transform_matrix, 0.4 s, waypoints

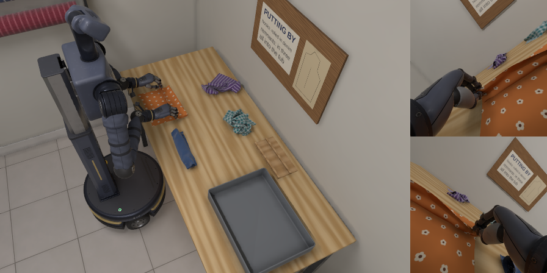R 381 -51 33, 62 0 -79, 79 0 62, 0, tips 14 52 119, 22 54 125, 4 58 126, -12 50 121, -28 52 109. L 384 187 32, 63 -3 -77, -77 4 -63, 0, tips 14 -49 120, 22 -58 125, 4 -52 123, -12 -51 121, -27 -53 110. Base. Camera 7 -1225 1414, 27 55 -79, 90 -43 1
right matrix: -0.005 0.785 0.619 0.381 1.000 0.005 0.002 -0.051 -0.002 0.619 -0.785 0.033; gripper: 0.000; thumb: 0.014 0.052 0.119; index: 0.022 0.054 0.125; middle: 0.004 0.058 0.126; ring: -0.012 0.050 0.121; little: -0.028 0.052 0.109
left matrix: -0.052 -0.774 0.631 0.384 -0.999 0.039 -0.035 0.187 0.002 -0.632 -0.775 0.032; gripper: 0.000; thumb: 0.014 -0.049 0.120; index: 0.022 -0.058 0.125; middle: 0.004 -0.052 0.123; ring: -0.012 -0.051 0.121; little: -0.027 -0.053 0.110
base: 0.000 0.000 0.000

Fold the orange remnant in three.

right matrix: -0.001 0.766 0.643 0.378 1.000 0.000 0.001 -0.052 0.000 0.643 -0.766 0.029; thumb: 0.019 0.072 0.108; index: 0.020 0.038 0.117; middle: 0.005 0.047 0.120; ring: -0.013 0.051 0.121; little: -0.027 0.053 0.109
left matrix: -0.051 -0.770 0.636 0.381 -0.999 0.038 -0.035 0.188 0.003 -0.637 -0.771 0.028; thumb: 0.019 -0.071 0.107; index: 0.020 -0.041 0.118; middle: 0.004 -0.048 0.120; ring: -0.012 -0.052 0.121
base: 0.001 0.000 0.001
